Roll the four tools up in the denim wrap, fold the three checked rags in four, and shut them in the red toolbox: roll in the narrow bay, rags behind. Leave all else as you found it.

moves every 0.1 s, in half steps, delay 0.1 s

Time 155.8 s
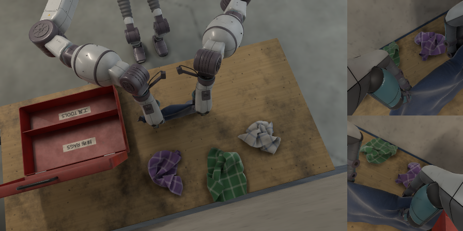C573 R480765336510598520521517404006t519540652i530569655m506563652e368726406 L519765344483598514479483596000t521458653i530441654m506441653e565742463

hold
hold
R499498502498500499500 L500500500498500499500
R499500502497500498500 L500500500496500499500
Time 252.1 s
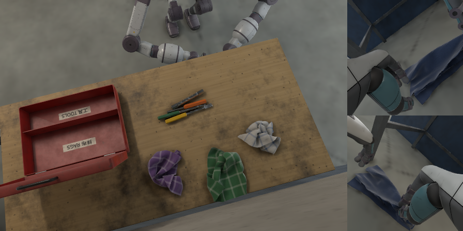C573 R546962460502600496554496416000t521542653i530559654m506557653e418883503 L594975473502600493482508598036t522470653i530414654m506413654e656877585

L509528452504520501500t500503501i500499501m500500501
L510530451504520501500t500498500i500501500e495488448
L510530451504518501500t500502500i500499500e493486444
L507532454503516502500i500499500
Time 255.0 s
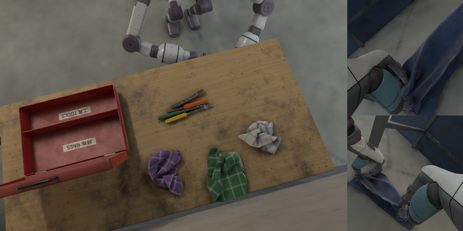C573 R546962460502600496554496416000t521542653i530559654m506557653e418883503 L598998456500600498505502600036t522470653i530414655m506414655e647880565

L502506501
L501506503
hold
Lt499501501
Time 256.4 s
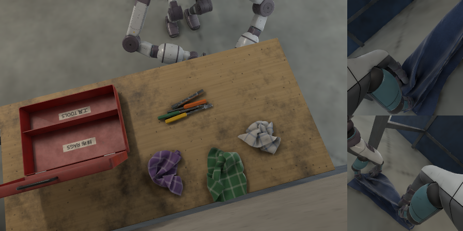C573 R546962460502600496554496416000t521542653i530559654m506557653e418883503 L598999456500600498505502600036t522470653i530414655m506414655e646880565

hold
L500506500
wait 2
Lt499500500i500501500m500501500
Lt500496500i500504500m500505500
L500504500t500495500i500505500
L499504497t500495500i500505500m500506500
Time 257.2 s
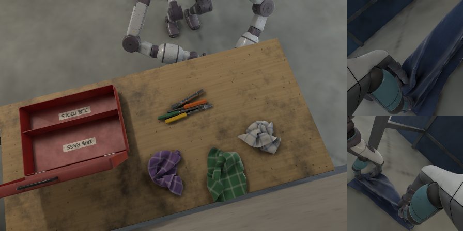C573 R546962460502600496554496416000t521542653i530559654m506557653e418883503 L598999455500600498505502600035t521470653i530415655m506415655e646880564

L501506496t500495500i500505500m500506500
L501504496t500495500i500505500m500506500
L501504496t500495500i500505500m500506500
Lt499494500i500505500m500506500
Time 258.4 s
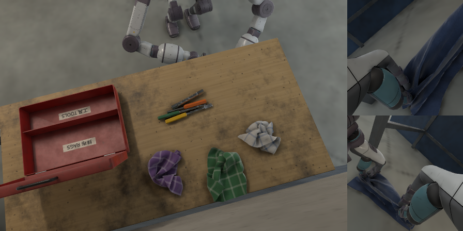C573 R546962460502600496554496416000t521542653i530559654m506557653e418883503 L598999453500600498505502600006t521460654i530434655m506434655e645880562

Lt501488497i500506497m500504497
Lt502476493i499513494m501507496
L502504501t504465487i499518491m501510495
hold
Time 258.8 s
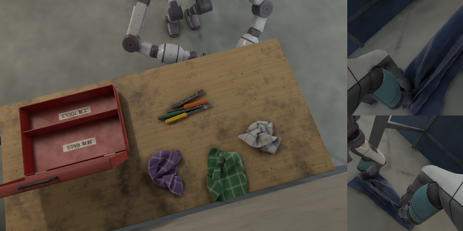C573 R546962460502600496554496416000t521542653i530559654m506557653e418883503 L598999453500600498505502600000t521458653i530439654m506438653e645880562

Li499519491m500507496
Lt505468487i501520491
Lm501507496
Li498520491
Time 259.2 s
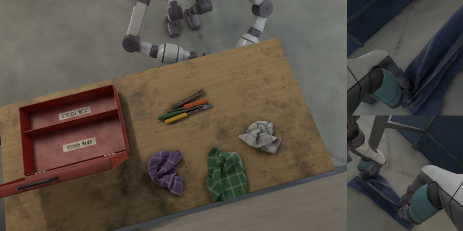C573 R546962460502600496554496416000t521542653i530559654m506557653e418883503 L598999453500600498505502600000t521456653i530439654m505441652e645880562

Lt504468487m501507497
Lm501507497
Li497520491
Lt504467487m501507497
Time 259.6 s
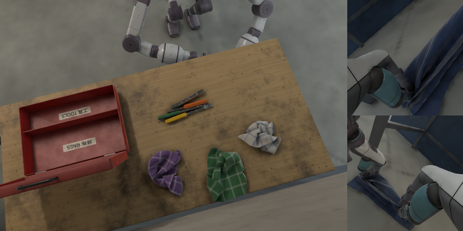C573 R546962460502600496554496416000t521542653i530559654m506557653e418883503 L598999453500600498505502600000t522456653i532439654m505442652e645880562

L500502500i497520490
R500498500 L500498500i497520490m501508496
R500496500 L502488501t504466486
R500494500 L503474499
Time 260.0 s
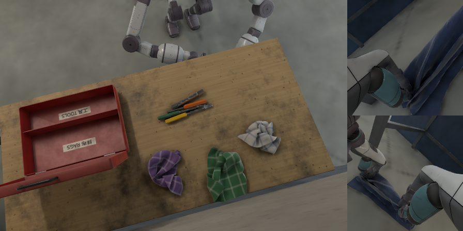C573 R546962460502600496554496416000t521542653i530559654m506557653e418883503 L598999453500600498505502600000t521455653i530439654m506442653e645880562

R500492500 L501462498
R500490500 L498454499
R500486500 L498450506
R498482499500502500500 L502444511500498500500e531472512
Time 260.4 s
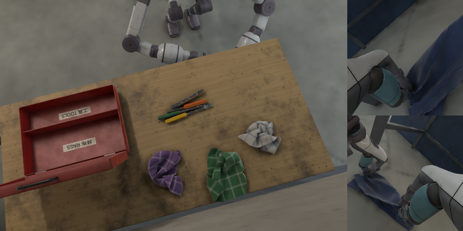C573 R546960460502600496554496416000t521542653i530559654m506557653e418882502 L598993453500600497505503600000t522455653i531439654m508441653e648877564

R498476499 L501440520500494500500e534472518
R497472498500504500500 L502434526500492500500
R497468498500506500500 L500432532500492500500
R496466499502506501500 L501428534500492500500
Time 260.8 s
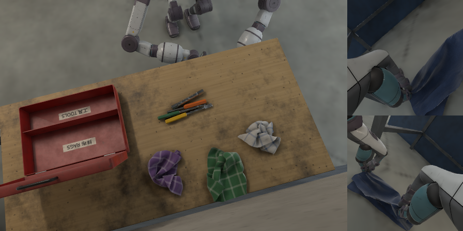C573 R546956460502600496552496415000t521542653i530559654m506557653e417881502 L598980456500600497501503600000t522455653i531439654m508441653e655872568

R496466499502504501500 L499428536500490500500
R495466497500504500500e495486489 L499428536500490500500e531470529
R497466498500504500500 L501428534500490500500e530468523
R497464498500506500500 L502426533500490500500
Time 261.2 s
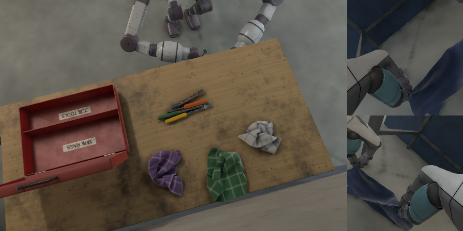C573 R545949460502600497549496413000t521542653i530559654m506557653e416879501 L598966464500600496495504600000t522455653i531439654m508442653e662867576

R496462499502506501500 L502428533500490500500
R496458499500506500500 L501426530500492500500
R497452501 L501424523500494500500e523468516
R497446498498506499500 L502422518498494499500e522466510
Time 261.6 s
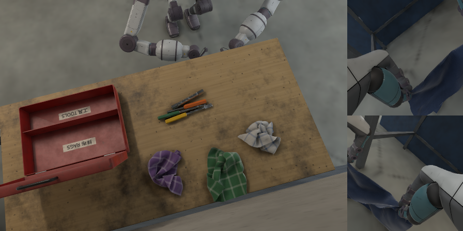C573 R544941460502600497546496411000t521542653i530559654m506557653e415878499 L598950470501600496488504599000t522455653i531439654m508442653e667862582

R498440496497506501500 L501422516498494499500e520468509
R498438499497506501500 L503422514498494499500e519470511
R497438501496506499500 L502420511497494501500e518470510
R497438501497506498500 L504420512497494501500e516470509
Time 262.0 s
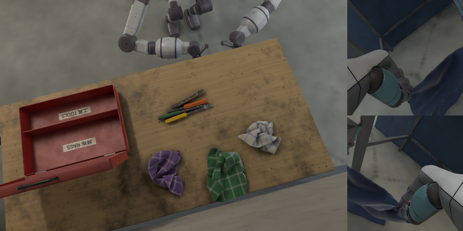C573 R543929459502600495543494410000t521542653i530559654m506557653e414875497 L598934474501600494484506598000t522455653i531439654m508442653e672855584

R498442499498506499500 L501428513498494499500e515472506
R498448499498504499500 L502436511498496499500
R500462500497504501500e504490488 L500450507498496499500
R500474500 L501466506
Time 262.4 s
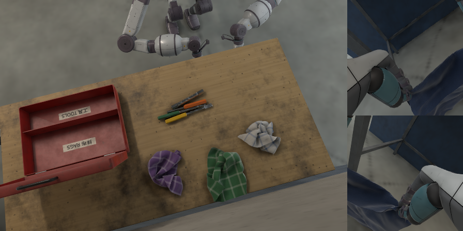C573 R543917459504600493539492408000t521542653i530559654m506557653e414873495 L599919476502600492480508598000t522455653i531439654m508442653e675849586

R500486500 L501484503
hold
hold
hold
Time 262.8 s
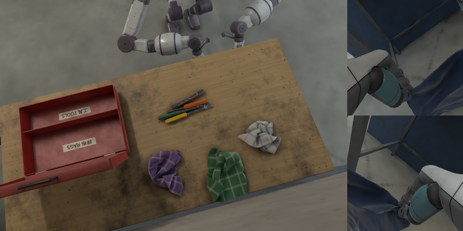C573 R543914459503600492538491408000t521542653i530559654m506557653e414872494 L599915477502600492479509597000t522455653i531439654m508442653e675848586

hold
hold
hold
hold
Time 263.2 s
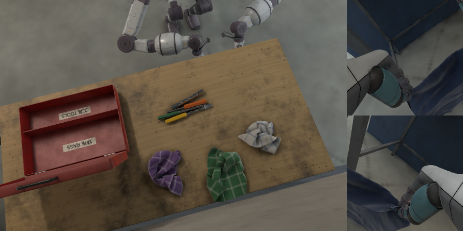C573 R543914459503600492538491408000t521542653i530559654m506557653e414872494 L599915477502600492479509597000t522455653i531439654m508442653e675848586

hold
hold
hold
hold
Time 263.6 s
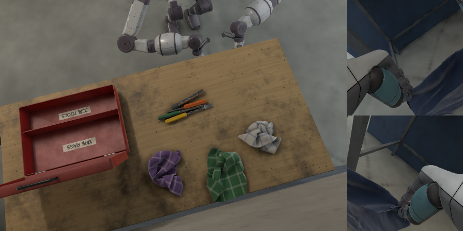C573 R543914459503600492538491408000t521542653i530559654m506557653e414872494 L599915477502600492479509597000t522455653i531439654m508442653e675848586

hold
hold
hold
hold
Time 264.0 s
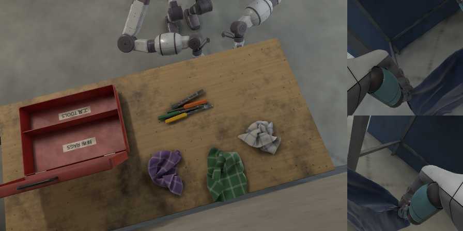C573 R543914459503600492538491408000t521542653i530559654m506557653e414872494 L599915477502600492479509597000t522455653i531439654m508442653e675848586

hold
hold
hold
hold
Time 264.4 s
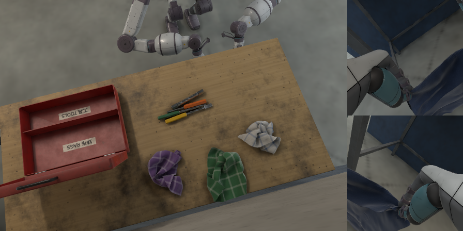C573 R543914459503600492538491408000t521542653i530559654m506557653e414872494 L599915477502600492479509597000t522455653i531439654m508442653e675848586

hold
hold
hold
hold
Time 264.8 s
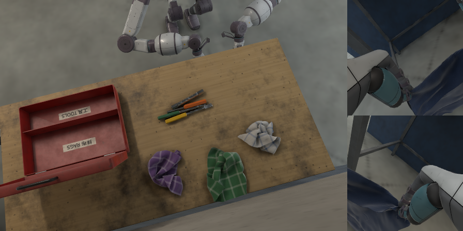C573 R543914459503600492538491408000t521542653i530559654m506557653e414872494 L599915477502600492479509597000t522455653i531439654m508442653e675848586

hold
hold
hold
hold
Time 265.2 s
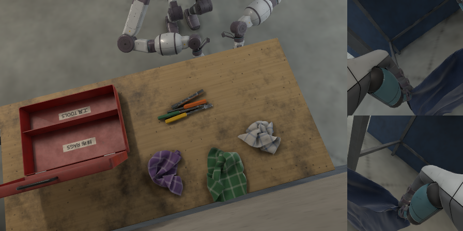C573 R543914459503600492538491408000t521542653i530559654m506557653e414872494 L599915477502600492479509597000t522455653i531439654m508442653e675848586

hold
hold
hold
hold
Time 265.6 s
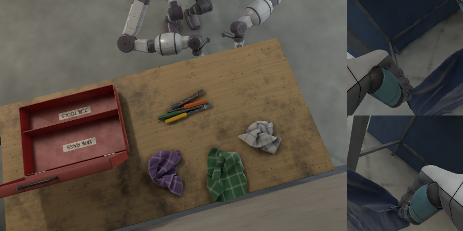C573 R543914459503600492538491408000t521542653i530559654m506557653e414872494 L599915477502600492479509597000t522455653i531439654m508442653e675848586

hold
R502494501e503512514 L500494500e494508508
R502486501e507522529 L500486500e489516516
R502476501e509522536 L500476500e485516521
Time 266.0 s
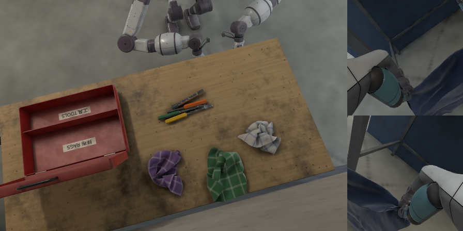C573 R543913459503600492538492408000t521542653i530559654m506557653e414872495 L599914477502600492479509597000t522455653i531439654m508442653e675848587

R500468500e509512536 L500466500e485508521
R500456500e511500534 L500454500e484498520
R499446502e512492535 L500444500e485490519
R498438499e514486532 L500436500e483484517
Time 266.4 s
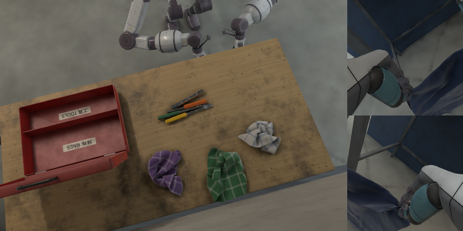C573 R543905459503600492538491408000t521542653i530559654m506557653e416875502 L599906477502600492479509597000t522455653i531439654m508442653e672850591

R500444500e512480528 L500444500498500499500e484478516
R500450500e512474525 L498450499e485476514
R500454500e507470525 L498454499e484474513
R500452500498500499500e507468525 L501450498e484470513
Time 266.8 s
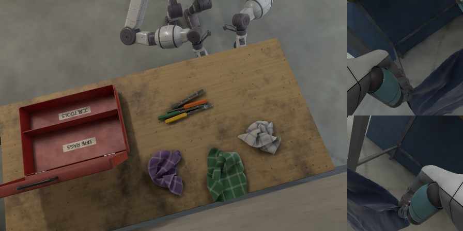C573 R543894459503600492538491408000t521542653i530559654m506557653e419871508 L599894477502600491479509597000t522455653i531439654m508442653e669846594

R502454501e507466525 L503456499e485468514
R500456500e509464523 L501456498e485468511
R501454498e510464521 L498454499e485468511
R500456500e509464523 L500452500e485468511
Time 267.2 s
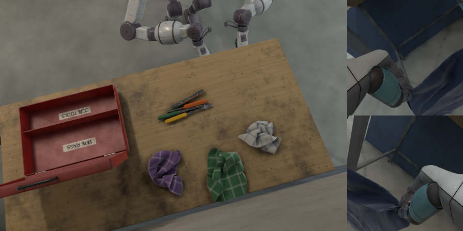C573 R543884459504600491538491408000t521542653i530559654m506557653e421864513 L599885476503600491479509597000t522455653i531439654m508442653e666839596

R500456500e507462522 L500458500e485468514
R499456502e507462522 L500458500e484466513
R500454500e510462521 L500454500e485466511
R500458500e510462521 L500456500e485466511
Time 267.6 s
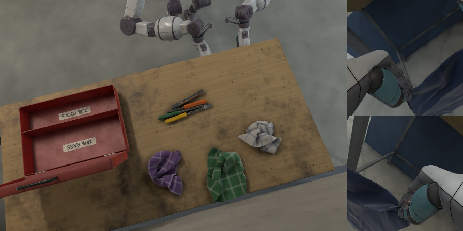C573 R543875459504600491538491408000t521542653i530559654m506557653e422856517 L599876476503600491479509597000t522455653i531439654m508442653e662833599

R500458500e510462521 L500458500e485468511
R500458500e510462521 L500458500e483468510
R500458500e510464521 L500456500e485468511
R500458500e510464521 L500460500e485470511
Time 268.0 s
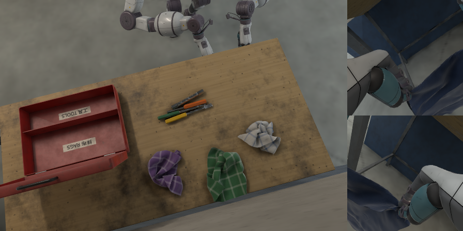C573 R543866459504600491538491408000t521542653i530559654m506557653e424848522 L599867476503600491479509597000t522455653i531439654m508442653e659826601

R499460502e510466521 L500458500e483470510
R500460500e511466520 L500460500e483472510
R500460500e512468521 L500458500e482474509
R500462500e514470522 L500462500e480476511
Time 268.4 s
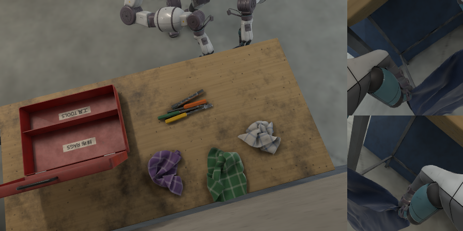C573 R543858459504600491538490408000t521542653i530559654m506557653e426841526 L599858476503600491479509597000t522455653i531439654m508442653e656820603

R501462503e517472524 L499462502e479478510
R499466502502500501500e516474526 L500466500e478480511
R499472502e517476529 L500472500e476484513
R500484500e517490529 L500484500e475498512
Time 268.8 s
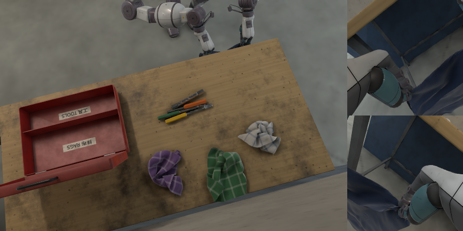C573 R543850459504600492538491408000t521542653i530559654m506557653e430834532 L599850476502600491479509597000t522455653i531439654m508442653e651814605

Re516504523 L499494502e479510510
L500500500500498500500e488512504
R500498500 L500498500e496506499
Le500502500
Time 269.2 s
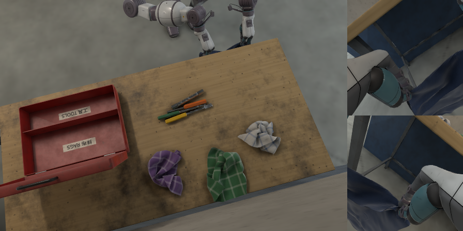C573 R543849459503600492538491408000t521542653i530559654m506557653e431835535 L599850477502600491479509597000t522455653i531439654m508442653e648815607

hold
hold
hold
hold
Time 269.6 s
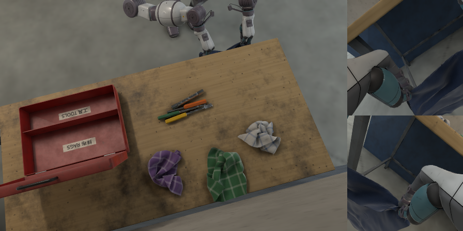C573 R543849459503600492538491408000t521542653i530559654m506557653e431835535 L599850477502600491478509597000t522455653i531439654m508442653e648816607

R500498500
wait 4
R500498500 L500498500
R500490500 L498490499
R498478499500502500500 L498478499
